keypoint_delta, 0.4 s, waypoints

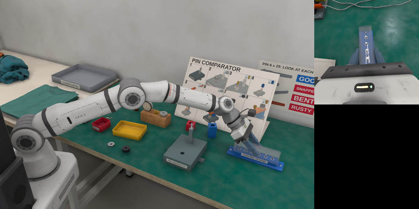R 401 697 877, 62 69 -36, -50 -1 -87, 41. Camera 746, 0 49 87, 100 0 0

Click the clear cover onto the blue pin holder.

R500504500495500491505500509
